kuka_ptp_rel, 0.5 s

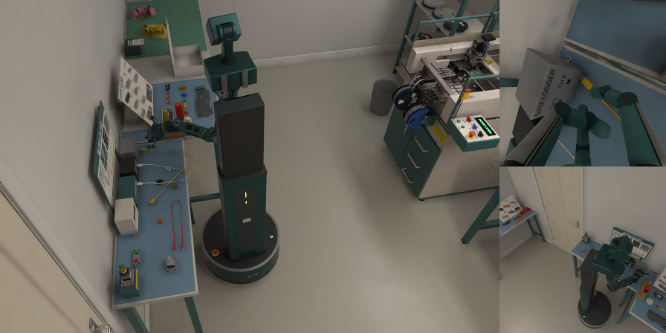R joints -49 4 88 -117 28 -67, 351 433 931, 20 61 -77, -19 -75 -64, 32, tips 0 29 106, 18 11 152, -19 11 152. Torso joints 793. Base. Camera -1414 346 2606, 63 -19 -75, -30 -95 -1

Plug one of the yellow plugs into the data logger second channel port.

PTP_REL {A1 0.52, A2 -1.34, A3 2.11, A4 -0.26, A5 0.28, A6 0.32}
